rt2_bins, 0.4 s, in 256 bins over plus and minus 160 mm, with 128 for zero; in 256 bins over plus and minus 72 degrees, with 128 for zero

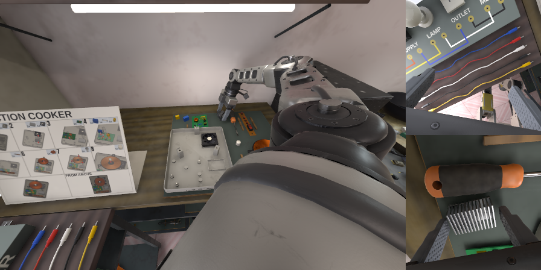R 387 -614 836, 16 20 -97, -78 62 0, 74. L 403 295 1081, 0 0 -100, 0 -100 0, 110. Base. Head -52 45. Camera 90 -64 1287, 44 -56 -71, -79 -62 0

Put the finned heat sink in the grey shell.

0 128 128 128 128 128 128 102 128 128 128 128 128 128 0 128 128 128 128 128
